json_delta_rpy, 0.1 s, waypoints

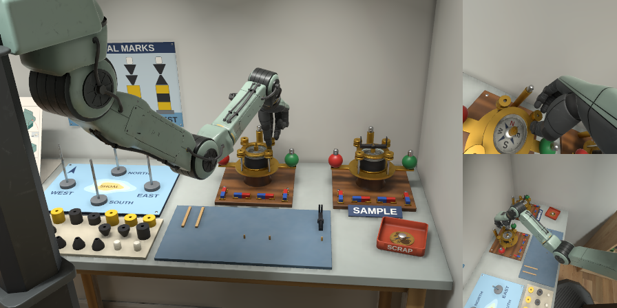R 816 134 146, 0 0 -100, 94 35 0, 30, tips 19 32 148, 31 81 150, 8 81 150, -13 48 79. Base. Camera -397 -781 878, 66 59 -46, 64 -76 -6

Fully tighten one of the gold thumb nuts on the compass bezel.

{"arm": {"position": {"x": 0.5, "y": 0.4, "z": -0.8}, "rotation": {"roll": -0.1, "pitch": -0.1, "yaw": -0.3}, "grip": 0.16, "thumb": {"thumb_x": 0.0, "thumb_y": 5.8, "thumb_z": 0.1}, "index": {"index_x": -0.3, "index_y": -5.4, "index_z": 0.0}, "middle": {"middle_x": 0.0, "middle_y": -6.9, "middle_z": 0.0}, "ring": {"ring_x": 0.0, "ring_y": 0.0, "ring_z": 0.1}}, "base": {"forward": 0.1, "left": 0.0, "turn_left": 0.0}}
